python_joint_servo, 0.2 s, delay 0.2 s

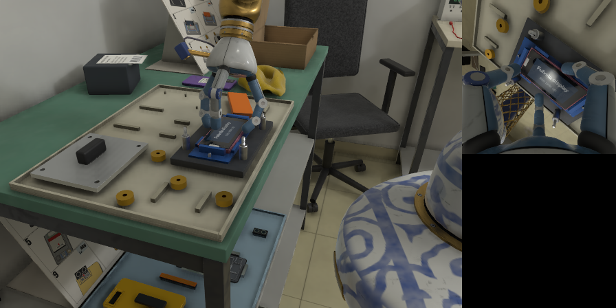R joints 36 35 -17 103 34 65 32, 392 -244 916, 11 43 -90, -22 -87 -44, 71, tips 0 -41 144, 40 26 144, -36 21 143. Torso joints 535. Base. Camera 326 356 1208, 8 -86 -51, -100 -9 -1
arm.servo_j([0.625, 0.617, -0.302, 1.794, 0.593, 1.139, 0.561])
arm.gripper.move(0.071)
arm.move_thumb(0.000, -0.041, 0.144)
arm.move_index(0.040, 0.026, 0.144)
arm.move_middle(-0.036, 0.021, 0.143)
torso.move(0.535)
base.move(0.000, 0.000, 0.000)

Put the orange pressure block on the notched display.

arm.servo_j([0.620, 0.587, -0.310, 1.788, 0.578, 1.168, 0.580])
arm.gripper.move(0.067)
arm.move_thumb(0.000, -0.042, 0.143)
arm.move_index(0.036, 0.021, 0.143)
arm.move_middle(-0.035, 0.021, 0.143)
